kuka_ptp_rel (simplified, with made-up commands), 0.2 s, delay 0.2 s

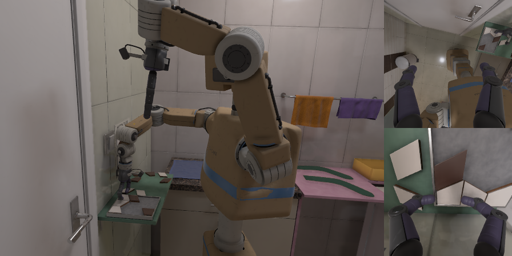R joints 94 26 -112 83 -69 2 72, 447 -249 23, 5 -1 -100, 25 97 1, 47, tips 0 -32 131, 0 32 131. L joints 161 13 -147 67 79 115 15, 333 197 513, 15 0 -99, 0 -100 0, 126, tips 0 75 146, 0 -74 147. Torso joints 682. Base. Camera 329 816 604, -18 -96 -22, -98 17 4

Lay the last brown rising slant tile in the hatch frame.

R: PTP_REL {A1 0.66, A2 2.40, A3 -0.12, A4 1.23, A5 -0.18, A6 0.14, A7 -1.78}
R: GRIP(50.9)
